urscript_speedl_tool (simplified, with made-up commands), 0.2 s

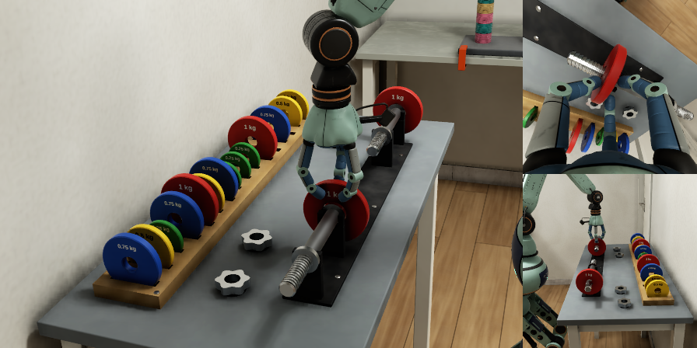R 88 514 1034, 1 100 0, -38 1 -92, 29, tips 0 -23 147, 19 11 147, -19 11 147. Base. Camera 635, -3 42 91, 100 6 0

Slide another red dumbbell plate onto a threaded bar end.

speedl(in_tool([-0.007, -0.010, -0.120, 0.00, 0.00, 0.13]), a=5)
rq_move(190)
set_thumb([0.000, -0.027, 0.000])
set_index([0.026, 0.014, 0.001])
set_middle([-0.019, 0.015, -0.001])
set_base([0.000, 0.000, 0.00])
